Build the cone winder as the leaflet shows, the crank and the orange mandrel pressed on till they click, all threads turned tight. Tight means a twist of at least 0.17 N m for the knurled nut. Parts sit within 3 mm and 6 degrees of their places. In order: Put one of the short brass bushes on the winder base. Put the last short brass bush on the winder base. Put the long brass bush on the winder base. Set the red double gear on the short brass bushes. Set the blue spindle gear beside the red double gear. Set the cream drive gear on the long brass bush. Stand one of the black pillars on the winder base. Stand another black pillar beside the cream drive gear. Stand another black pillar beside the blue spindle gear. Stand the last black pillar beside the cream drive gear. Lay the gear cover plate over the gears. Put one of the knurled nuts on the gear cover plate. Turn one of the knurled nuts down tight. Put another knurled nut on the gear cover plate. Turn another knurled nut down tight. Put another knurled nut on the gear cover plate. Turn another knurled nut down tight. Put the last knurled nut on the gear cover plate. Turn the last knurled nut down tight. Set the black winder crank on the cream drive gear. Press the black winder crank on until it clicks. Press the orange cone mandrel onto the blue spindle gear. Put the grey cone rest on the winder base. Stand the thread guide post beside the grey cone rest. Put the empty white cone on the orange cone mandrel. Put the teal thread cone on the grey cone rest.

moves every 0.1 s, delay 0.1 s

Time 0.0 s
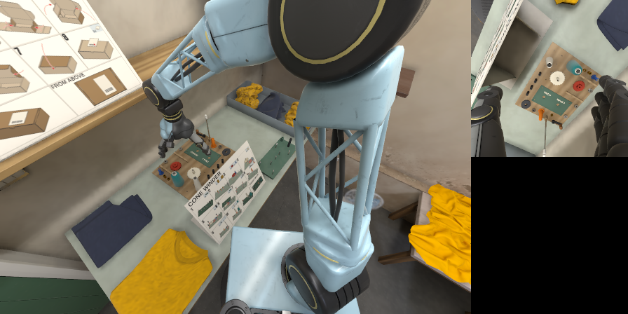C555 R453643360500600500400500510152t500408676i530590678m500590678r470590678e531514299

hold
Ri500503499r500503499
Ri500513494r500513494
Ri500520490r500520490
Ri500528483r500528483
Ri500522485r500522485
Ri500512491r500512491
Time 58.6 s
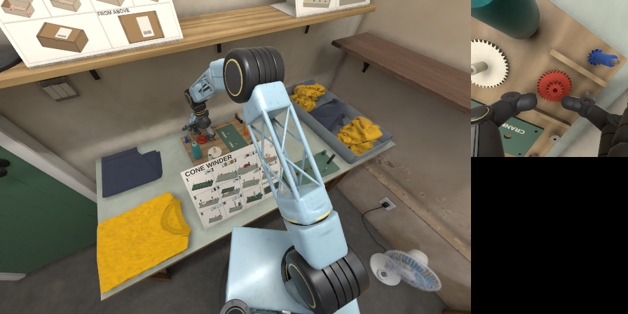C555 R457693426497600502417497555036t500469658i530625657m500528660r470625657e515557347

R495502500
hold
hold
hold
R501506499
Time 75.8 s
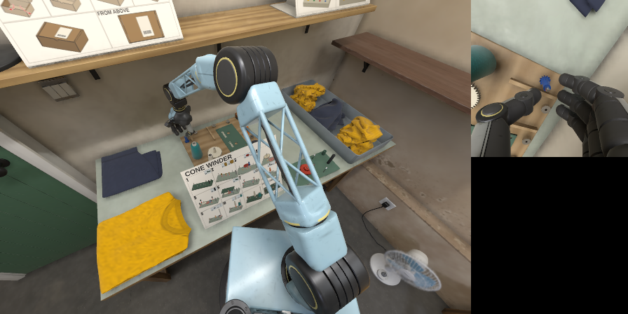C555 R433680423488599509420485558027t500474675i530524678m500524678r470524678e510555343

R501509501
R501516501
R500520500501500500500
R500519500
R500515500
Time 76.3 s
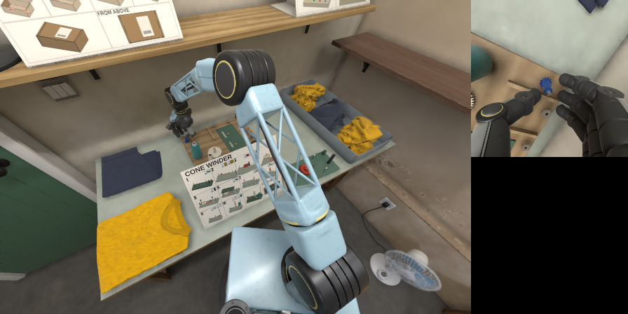C555 R433686423488599509420485558027t500474675i530524678m500524678r470524678e509558345

R501508500
R500504500
hold
hold
R501500499t500501500i500498500m500498500r500498500
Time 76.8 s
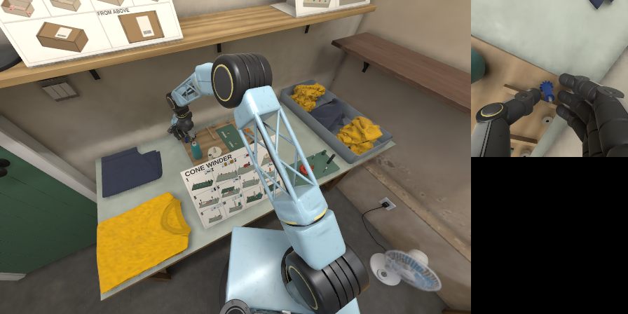C555 R433691423488599510420484558027t500474675i530524678m500524678r470524678e508560346

Rt500504500i500495500m500495500r500495500
hold
Rt500504500i500495500m500495500r500495500
Rt500504500i500495500m500495500r500495500
Rt500504500i500495500m500495500r500495500
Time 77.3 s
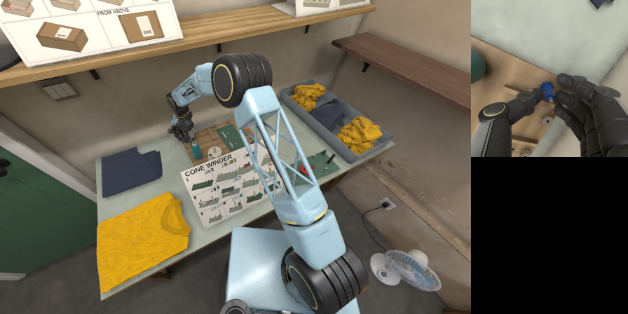C555 R433691423488599510420484558018t500477675i530519678m500519678r470519678e508560346

Rt500504501i500495500m500495500r500495500
Rt500501500i500499500m500499500r500499500
R500500500t500503498i500499499m500498498r500499499
Rt500507497i500498499m500496498r500498499
Rt500508496i500497498m500494497r500497498
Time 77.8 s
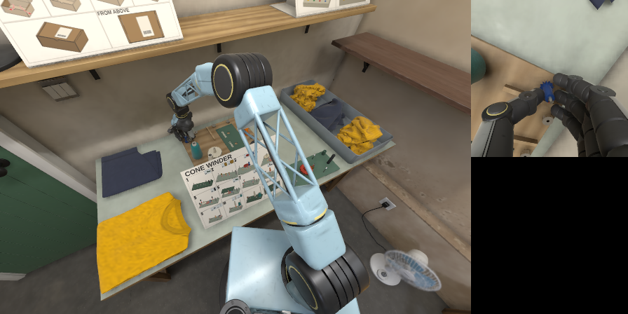C555 R433691423488599510420484558013t500480676i530514678m500517679r470514678e508560346

R500496500t500508497i500497499m500493498r500497499
R502493500t500507498
R508488499t500506498m500492498
R517487498500501501500r500499500
R530487497i500499500m500491497
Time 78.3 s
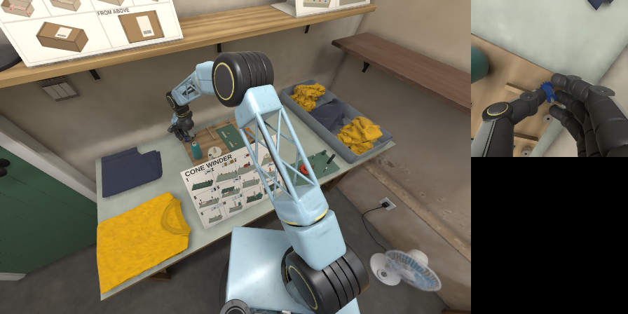C555 R434688423488599510420484558012t500483675i530511676m500518678r470511676e509558345

R542491495500501500500r500499500
R550493494
R554495493499501500500
R556496494499502500500
R556496493
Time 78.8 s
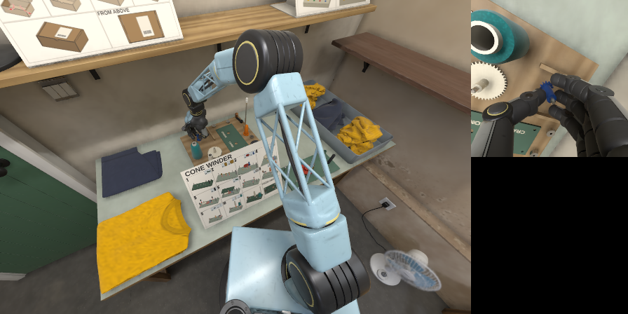C555 R455684420487599511421483560012t500483675i530510676m500517679r470510676e523546342

R555496492499501499500
R555496493499501499500
R556497494499502500500
R556496494
R556496494500501499500
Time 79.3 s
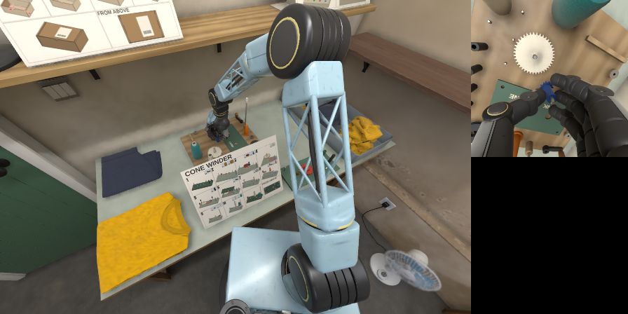C555 R484682416487599510423484562012t500483675i530510676m500517679r470510676e540537337

R552497494500501499500
R533498496
R513499498
Rm500490497
hold
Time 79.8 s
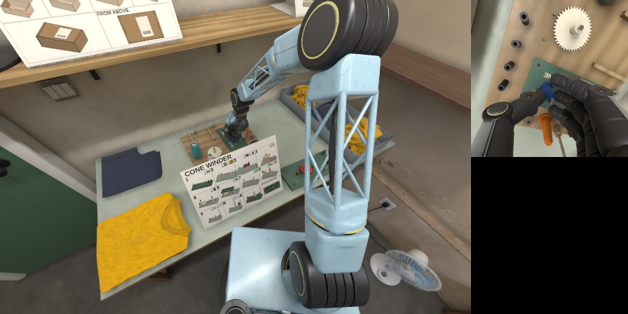C555 R504681414488599511424484563012t500483675i530510676m500517679r470510676e551532333

R504500500
R523499498500501500500
R543497495
R556495493500502500500
R556496493
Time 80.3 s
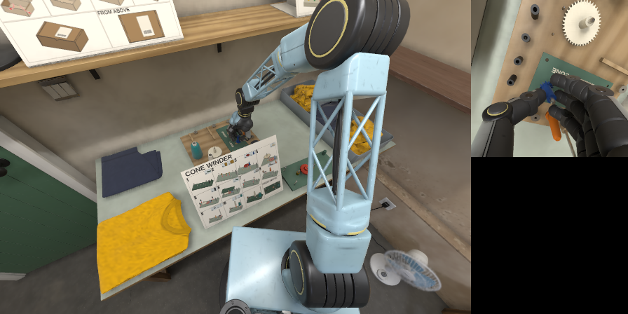C555 R513680413488599511425484564011t500483675i530510676m500517679r470510676e556530332

R555497493499501500500
R556497493499501500500
R556497493499502500500
R556496493500502500500
R556496491
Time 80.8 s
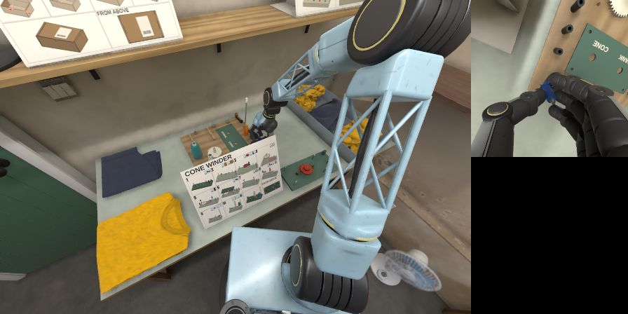C555 R542679409488599511426484566011t500483675i530510676m500517679r470510676e571526325

R555497488500501500500
R553497485499502500500
R552497482
R551496477500501499500t500505499m500489496
R550496474500501499500
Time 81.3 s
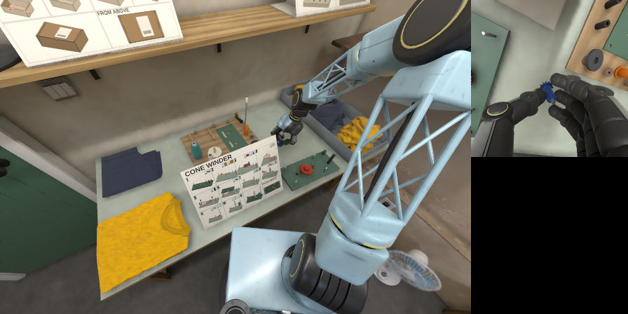C555 R570677402488599511428484568011t500483675i530510676m500517679r470510676e585524317

R547497470500502500500
R546497468
R544498465499501500500
R542497466499501499500t500507498i500499500r500499500
R537499470
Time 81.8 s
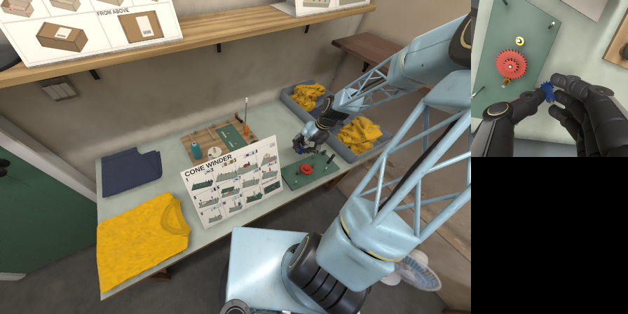C555 R594675386488599511430484569011t500482676i530510676m500516678r470510676e595519304

R531500476500501500500
R523503482500501500500
R515505488
R507505494
R503504498
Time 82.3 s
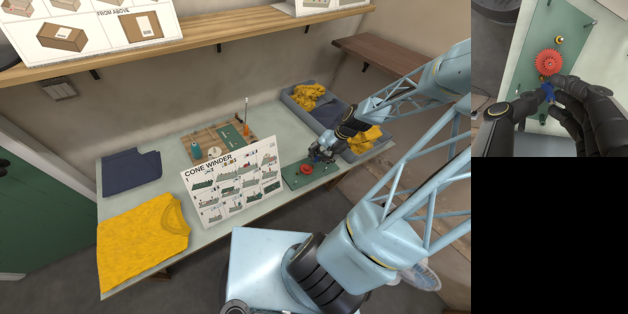C555 R609676374489599512431484570011t500482676i530509676m500516678r470509676e600518296

hold
hold
hold
R500502499499500499500
R500505499
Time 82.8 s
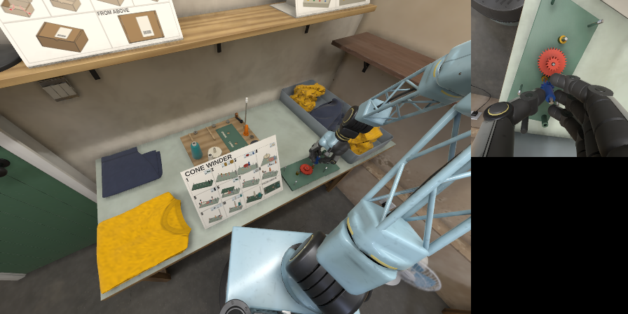C555 R610677373489599511431484570011t500482676i530509676m500516678r470509676e601518296

R499506499
R500506500
R500505500
R500505500
R500505500
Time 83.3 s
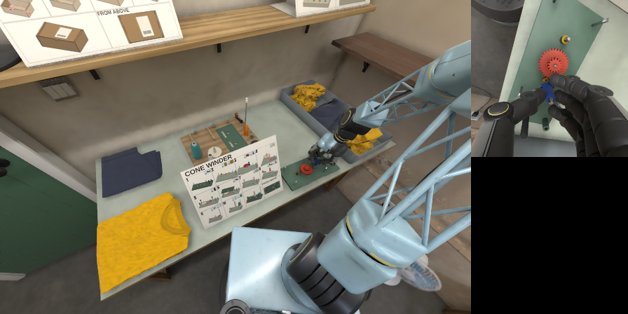C555 R609680373490599510430485570011t500482676i530509676m500516678r470509676e602519298

R500506500
R499509500
R499511499
R500511500
R500510500500499500500
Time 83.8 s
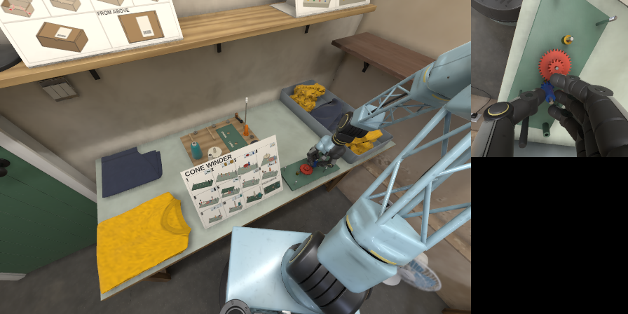C555 R609685373490599510430485570011t500482676i530509676m500516678r470509676e603521301

R500507500
hold
R500501500
hold
hold
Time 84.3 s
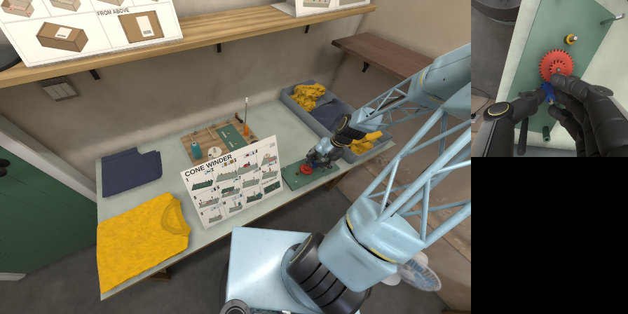C555 R609687373490599510430485570011t500482676i530509676m500516678r470509676e605523303

hold
Rt500506498i500499500m500492497r500499500
Rt500502499i500499500m500497499r500499500
Rt500499500i500501500m500501500r500501500
hold
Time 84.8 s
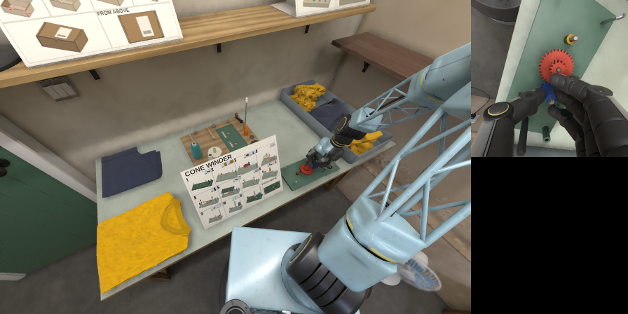C555 R609687373490599510430485570012t500482676i530508676m500517679r470508676e605523303

Rt500499500i500502500m500501500r500502500
Rt500499500i500502500r500502500
Rt500497500i500504500m500503500r500504500
Rt500493500i500510501m500505500r500510501
Rt500494500i500510501m500504499r500510501
Rt500497500i500508501r500508501
Rr500505501
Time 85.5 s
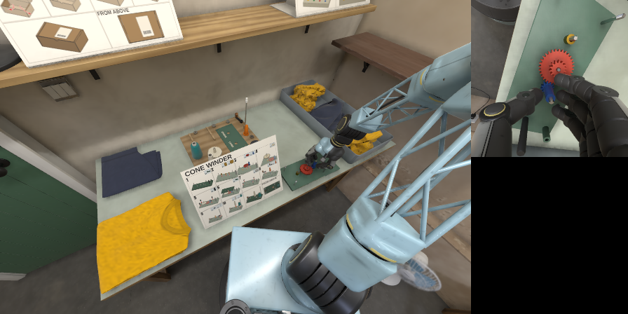C555 R609687373490599510430485570023t500476676i530518677m500522679r470517677e605523303

Ri500502501
R500498500
R500491500
R500482500t500499500i500502500m500501500r500502500
R496473503
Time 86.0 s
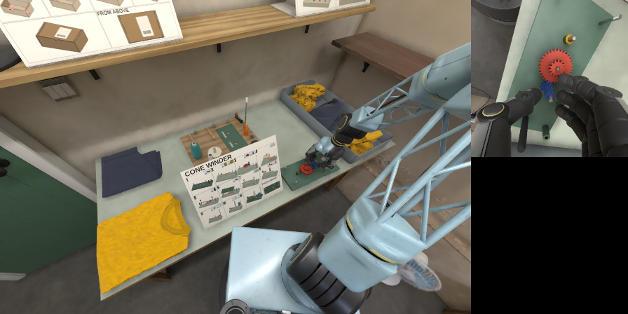C555 R609685373490599510430485570025t500475676i530522678m500523678r470522678e604522302

R490469508
R476474518
R463484528
R454495534
R453500535
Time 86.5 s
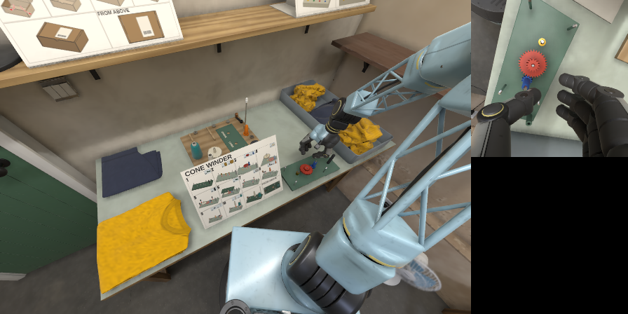C555 R598673382490599510430485570027t500474676i530524678m500524678r470524678e595517299

R454502534500501500500
R454503535
R453504535
R454504534
R453503533
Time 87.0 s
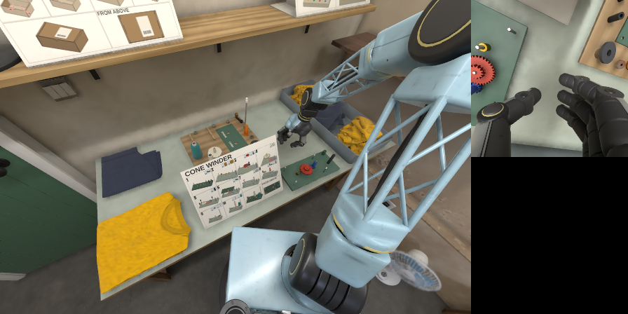C555 R574675400490599510430486570027t500474676i530524678m500524678r470524678e586521313

R451503531
R449504526
R447504520
R444504511501500501500
R442503504
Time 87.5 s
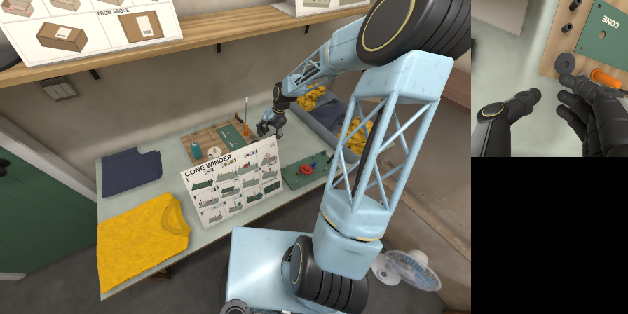C555 R548677414490599510430486570027t500474676i530524678m500524678r470524678e574527326

R443503497
R444503492501501500500
R444504488
R444503486
R444504485
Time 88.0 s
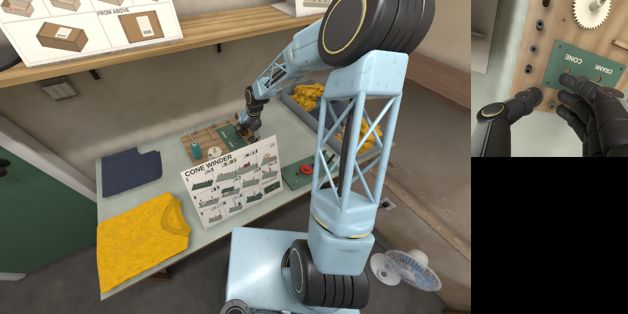C555 R518679411490599511431485571027t500474676i530524678m500524678r470524678e558528329

R444504485
R444504485
R445503486
R452504488
R460504490
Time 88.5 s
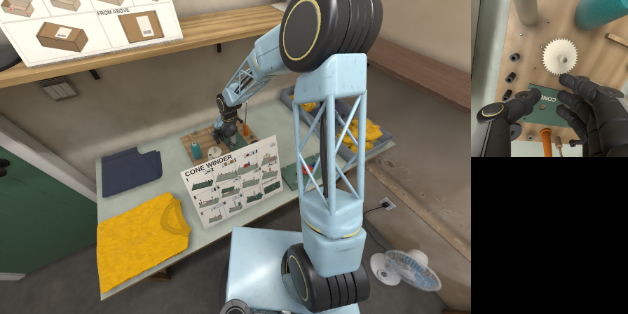C555 R489681404490599511431485571027t500474676i530524678m500524678r470524678e541529329

R471504492
R478504494
R487504497
R493504498
hold
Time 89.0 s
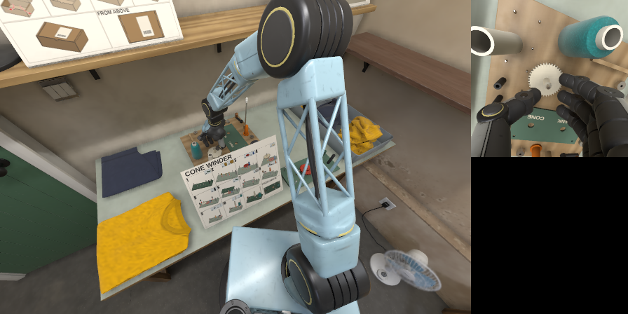C555 R477683401490599511431485571027t500474676i530524678m500524678r470524678e532531329

hold
hold
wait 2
R500504501
R499508501500501501500
R499515500
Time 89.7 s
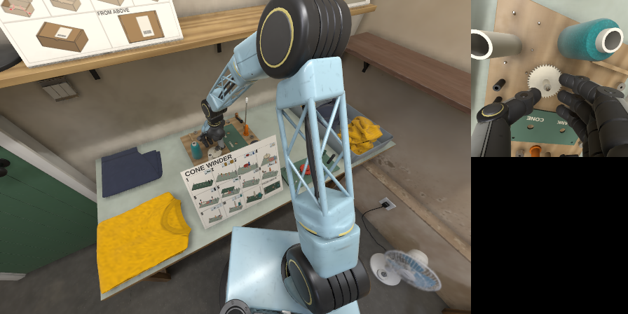C555 R476684401489599511431485571027t500474676i530524678m500524678r470524678e531532330

R500518500
R501518500
R501513500
R500507500501501500500
R500504499
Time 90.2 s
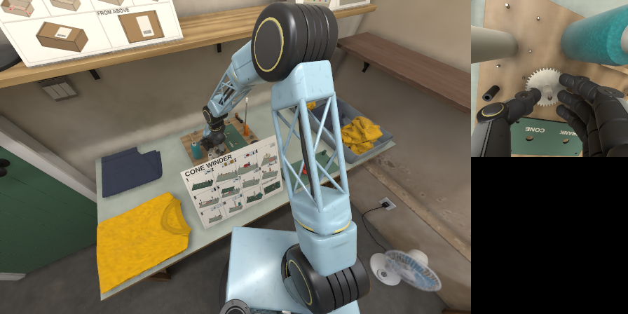C555 R476692401489599511432484572027t500474676i530524678m500524678r470524678e530536333

hold
hold
hold
Rt500504500i500496500m500497500r500497500
R500500500t500506500i500495500m500495500r500495500
Ri500495500
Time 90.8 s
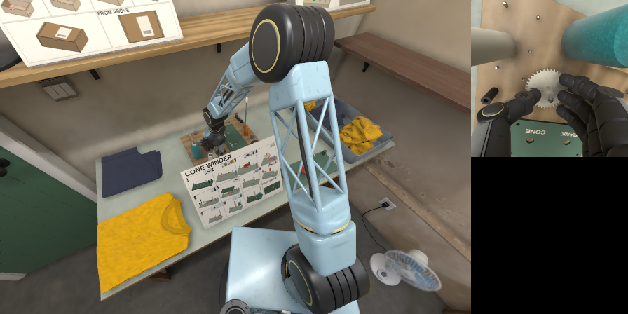C555 R476693401489599512433484572026t500474676i530523678m500523678r470523678e529536334

Rt500506500i500495500m500495500r500495500
Rt500506500i500495500m500495500r500495500
Rt500506500i500495500m500495500r500495500
Rt500500499i500496500m500501500r500495500
Rt500504498i500499499m500498499r500500499
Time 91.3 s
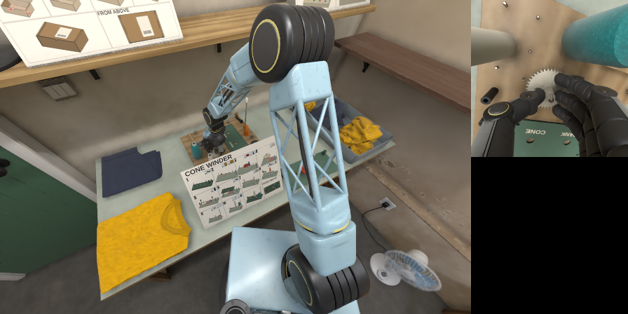C555 R476693401489599512433484572013t500482677i530515678m500518679r470516678e529536334

Rt500507497i500499499m500495498r500499499
Rt500510496i500498498m500493497r500498498
R500498500m500493498r500498499
R500495500t500508497i500498499m500492497r500498499
R501488500r500499500
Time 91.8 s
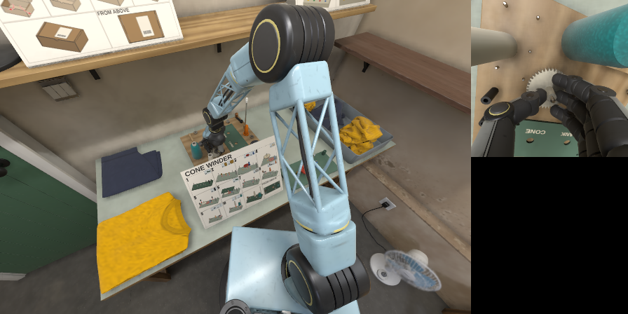C555 R476692401489599512433484572011t500484675i530512676m500519678r470513676e529536333

R504480500
R514477500500499500500m500491497
R528479501
R542485502
R550491502
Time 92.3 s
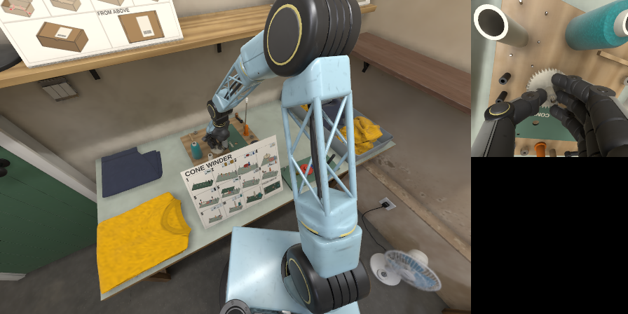C555 R484683401489599512432484571011t500484675i530511676m500519678r470512676e535531329

R554496502499499500500
R556498502
R556497502500499500500
R555496502500499500500
R555497502
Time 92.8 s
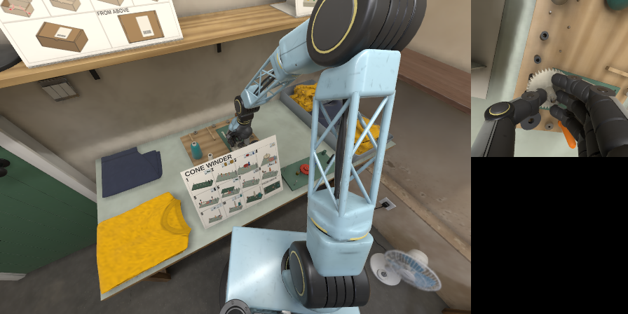C555 R512681402489599512431483570011t500484675i530511676m500519678r470512676e552526326

R555498502
R556497502500499500500
R556496502
R555497502
R555497502499499499500
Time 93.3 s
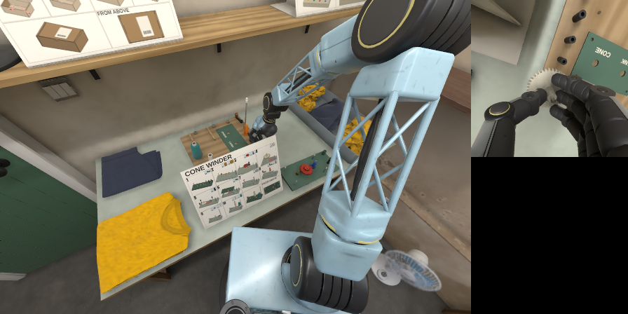C555 R541679403488599512430483569011t500484675i530511676m500519678r470512676e569524323

R555497501
R555497499
R551497490500499500500
R544497475t500506498m500490497
R535497461
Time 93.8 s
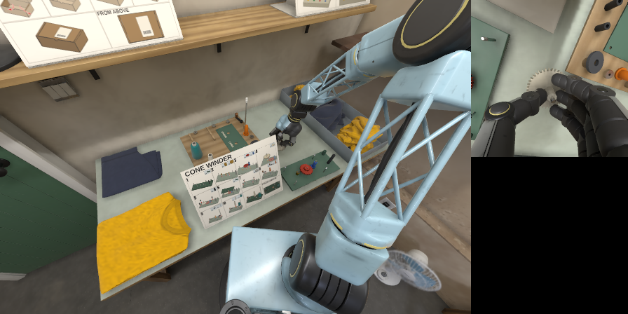C555 R568678400488599511428484568011t500484675i530511676m500519678r470512676e584524318

R527497454
R523498451500499500500
R522498449
R520498453
R517499460
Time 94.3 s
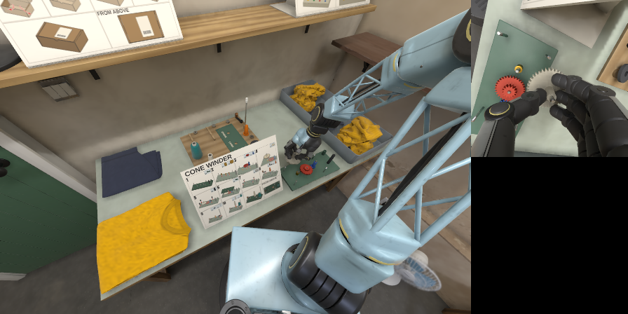C555 R582677376488599511428484567011t500484675i530511676m500518678r470512676e590516301

R513502470499499500500
R510505479
R505506488
R502506495
hold
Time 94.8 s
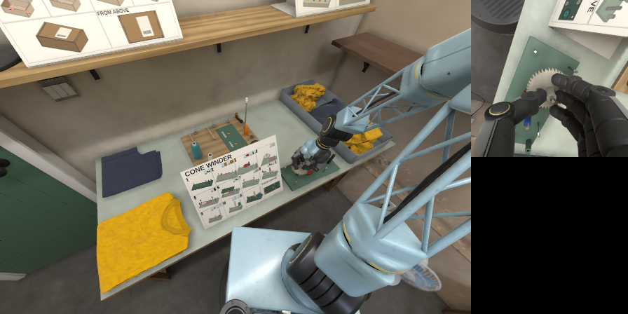C555 R587679364488599511427484567011t500484675i530511676m500518678r470512676e591514293

hold
R500500500
hold
hold
R501503499
R501506498
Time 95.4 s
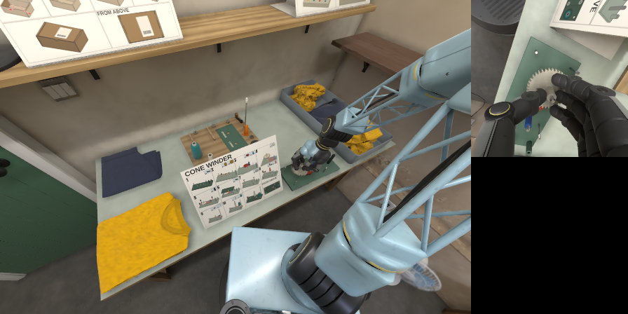C555 R587679363488599511427484567011t500484675i530511676m500518678r470512676e592514294

R501507498
R501505499
R500504500
R500505500
R500506500
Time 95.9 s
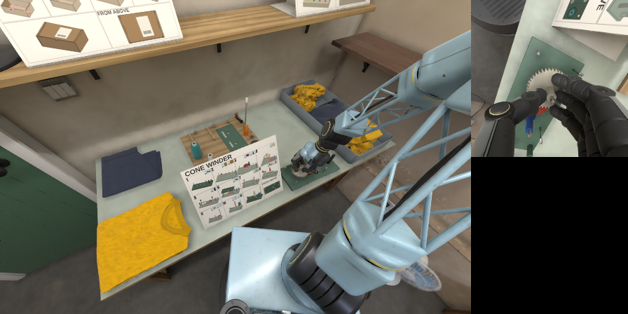C555 R587683363488599511427484567011t500484675i530511676m500518678r470512676e593515296

R500506500
R500507500
R500508500t500506498i500499500m500490496
R500507500
R500504500
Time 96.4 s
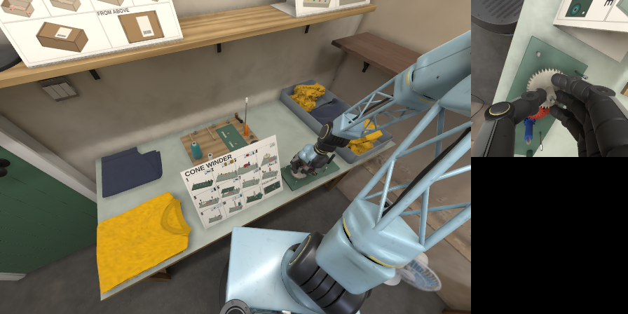C555 R587686363488599511427484567011t500484676i530511676m500518678r470512676e595517299

hold
hold
Rt500505498m500492497
Rt500502499m500497499
Rt500499500m500501500
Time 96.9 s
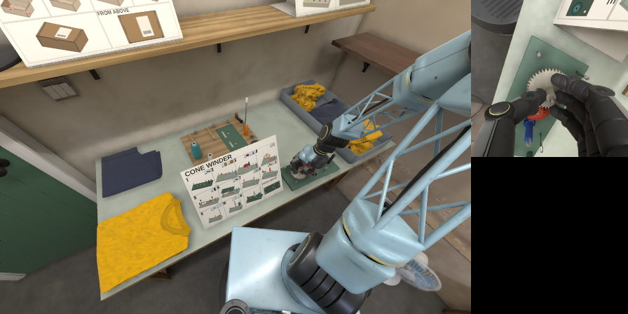C555 R587687363488599511427484567011t500484676i530511676m500518678r470512676e595518300

Ri500501500r500501500
Rt500499500i500502500m500501500r500502500
Rt500499500
Rt500496500i500504500m500503500r500504500
Rt500493500i500508501m500506500r500507501
Ri500508501m500505500r500507501
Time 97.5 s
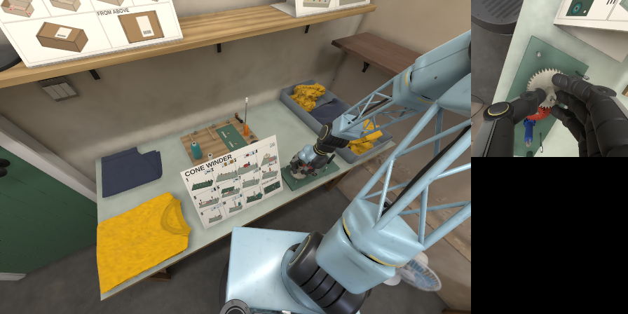C555 R587687363488599511427484567016t500481676i530513676m500521678r470514676e595518300

Ri500507502m500502500r500506501
R500499500i500504501m500499500
R500492500m500498500r500502501
R500484502i500502500r500502501
R501481510
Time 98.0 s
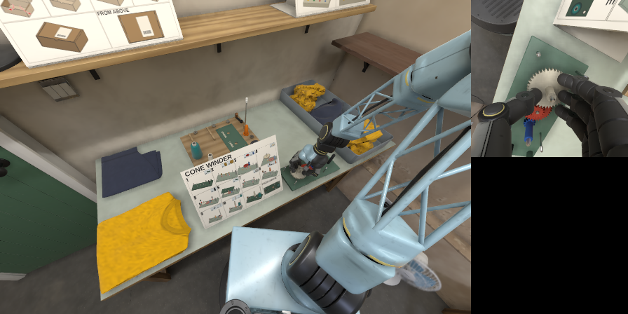C555 R587686363488599511427484567025t500475676i530521678m500524678r470522678e595517299

R501485522
R496495536499499499500
R490503547
R481509551499499499500
R476512549
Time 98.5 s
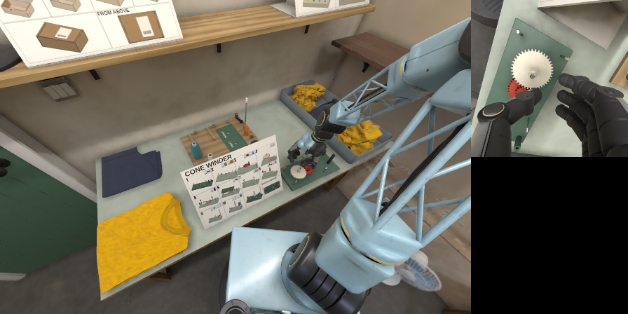C555 R586681377489599510426485566025t500475676i530523678m500523678r470523678e593518303

R470513545500499500500
R464512540
R457508530
R451502518501500499500
R448496501
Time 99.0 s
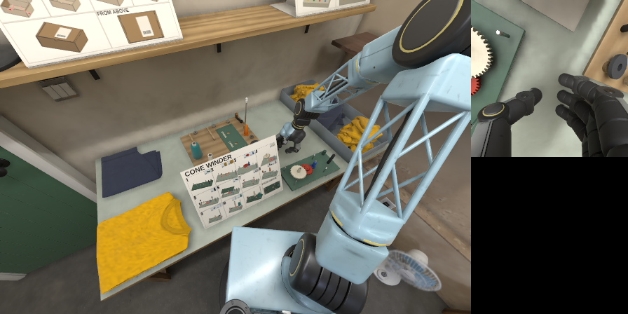C555 R569687398489599508426486566025t500475676i530523678m500523678r470523678e586527322

R447493489
R447493486
R446496488
R446497486
R447497481
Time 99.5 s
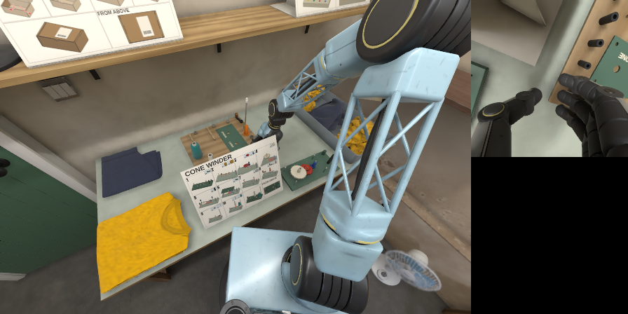C555 R542684396490599509426486565025t500475676i530523678m500523678r470523678e570524323

R448498481
R447500485
R446502488
R446503488
R453504490
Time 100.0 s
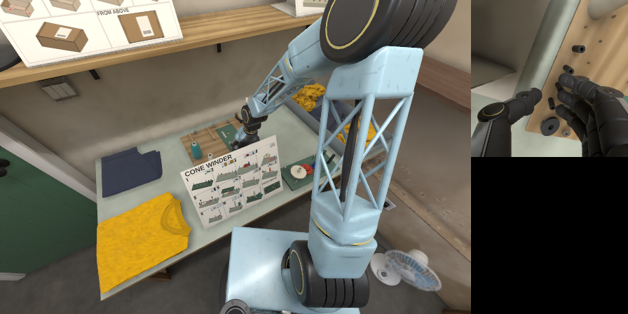C555 R514684388490599509426486565025t500475676i530523678m500523678r470523678e553522321

R461504492
R470504495
R478504496
R487504498
R493503499
